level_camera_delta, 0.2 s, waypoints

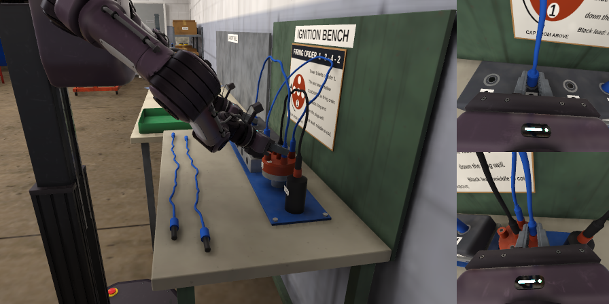R 164 340 871, 85 44 30, 33 0 -94, 15. L 105 349 1243, 89 43 15, 17 -1 -99, 22. Base. Camera 487, 0 37 93, 100 0 0

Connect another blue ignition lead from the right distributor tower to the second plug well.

R500499500500500500485 L500499500500500500479 B500500500
